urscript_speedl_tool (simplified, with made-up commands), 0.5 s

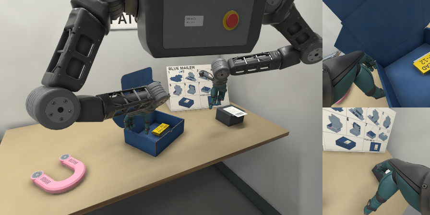R 274 423 921, -13 99 -9, 50 14 85, 96, tips 15 -12 123, 24 106 124, 6 106 125, -10 41 66. L -99 462 745, -1 100 0, 83 1 -55, 66, tips 15 -6 125, 21 -87 125, 4 -87 125, -13 -88 122. Base. Camera 577, 0 43 90, 100 0 0

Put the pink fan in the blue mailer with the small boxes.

right: speedl(in_tool([0.000, 0.000, 0.000, 0.00, 0.00, 0.00]), a=5)
right: rq_move(0)
right: set_thumb([0.000, 0.000, 0.000])
right: set_index([0.000, 0.000, 0.000])
right: set_middle([0.000, 0.000, 0.000])
right: set_ring([0.000, 0.000, 0.000])
left: speedl(in_tool([-0.226, 0.004, 0.002, 0.00, 0.00, -0.03]), a=5)
left: rq_move(80)
left: set_thumb([0.000, 0.000, 0.000])
left: set_index([0.000, 0.000, 0.000])
left: set_middle([0.000, 0.000, 0.000])
left: set_ring([0.000, 0.000, 0.000])
set_base([0.000, 0.000, 0.000])
